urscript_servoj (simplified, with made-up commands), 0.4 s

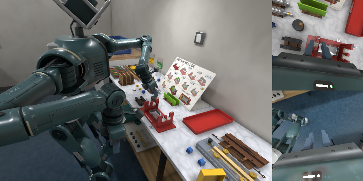R joints 90 96 -90 140 -90 89 13, 269 -347 174, 1 1 -100, 50 -86 -1, 27. L joints 97 29 -111 123 -119 89 -51, 420 128 135, 43 25 -87, 52 -86 1, 27. Torso joints 408. Base. Camera 363 -700 597, -7 88 -48, 99 10 4
right: servoj([1.5639, 1.6828, -1.5659, 2.4364, -1.5686, 1.5573, 0.2262])
right: rq_move(192)
left: servoj([1.6997, 0.5021, -1.9420, 2.1485, -2.0704, 1.5601, -0.8866])
left: rq_move(192)
set_torso([0.408])
set_base([0.000, 0.000, 0.0000])

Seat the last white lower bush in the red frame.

right: servoj([1.5668, 1.6831, -1.5625, 2.4365, -1.5640, 1.5615, 0.2259])
left: servoj([1.7223, 0.6655, -1.9043, 2.2216, -1.9070, 1.6483, -0.6306])
left: rq_move(178)
set_torso([0.406])
set_base([0.000, 0.000, -0.0001])
